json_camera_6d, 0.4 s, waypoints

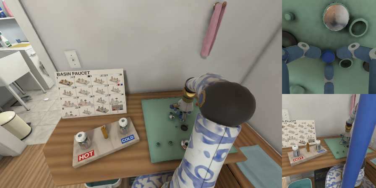R 263 148 698, 1 78 63, 26 -61 75, 30, tips 0 -24 132, 20 11 132, -20 12 133. Base. Camera 571, 0 -78 -62
{"arm": {"position": [0.263, 0.148, 0.698], "rotation": [-0.965, -0.159, 0.206, 0.260, -0.609, 0.749], "gripper": 0.030, "thumb": [0.000, -0.024, 0.132], "index": [0.020, 0.011, 0.132], "middle": [-0.020, 0.012, 0.133]}, "base": [0.000, 0.000, 0.000]}

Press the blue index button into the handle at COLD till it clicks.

{"arm": {"position": [0.263, 0.148, 0.698], "rotation": [-0.965, -0.159, 0.206, 0.261, -0.609, 0.749], "gripper": 0.016, "thumb": [0.000, -0.016, 0.133], "index": [0.013, 0.007, 0.133], "middle": [-0.012, 0.007, 0.133]}, "base": [0.000, 0.000, 0.000]}
